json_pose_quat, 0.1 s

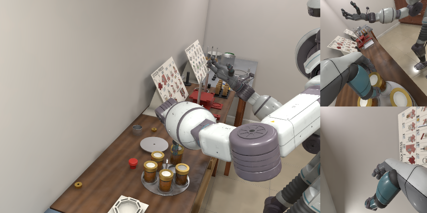R 497 -283 388, 24 66 71, 94 -35 1, 80, tips 21 7 153, 33 108 155, 9 108 155. L 560 212 132, 0 0 -100, 1 100 0, 49, tips 22 -23 153, 34 -92 155, 8 -92 154. Base. Camera 307 1305 862, 27 -86 -43, -94 -33 7
{"right": {"position": [0.497, -0.283, 0.388], "rotation": [0.525, -0.312, -0.221, -0.761], "gripper": 0.080, "thumb": [0.021, 0.007, 0.153], "index": [0.033, 0.108, 0.155], "middle": [0.009, 0.108, 0.155]}, "left": {"position": [0.560, 0.212, 0.132], "rotation": [0.001, 0.004, 1.000, -0.002], "gripper": 0.049, "thumb": [0.022, -0.023, 0.153], "index": [0.034, -0.092, 0.155], "middle": [0.008, -0.092, 0.154]}, "base": [0.000, 0.000, 0.000]}

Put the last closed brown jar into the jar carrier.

{"right": {"rotation": [0.525, -0.311, -0.221, -0.761], "index": [0.034, 0.108, 0.154], "middle": [0.009, 0.109, 0.155]}, "left": {"position": [0.560, 0.215, 0.130], "rotation": [-0.001, 0.003, 1.000, 0.001], "gripper": 0.034, "thumb": [0.024, -0.049, 0.148], "index": [0.033, -0.080, 0.153], "middle": [0.008, -0.078, 0.150]}}
